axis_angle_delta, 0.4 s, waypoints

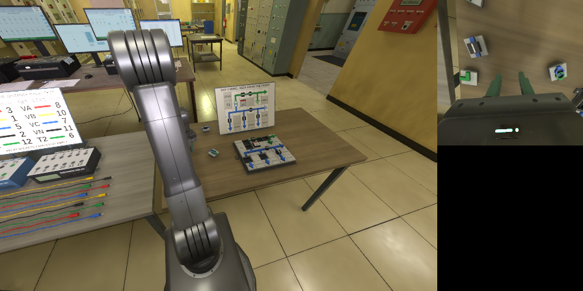R 500 -20 888, 0 -1 -100, 30 -95 1, 37. Base. Head -16 43. Camera -89 -23 1469, 70 -20 -69, -28 -96 0

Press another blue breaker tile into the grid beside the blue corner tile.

position: 3.9 9.6 -1.9; rotation: 0.10 0.00 0.99 5.7
base: 0.0 0.0 0.0
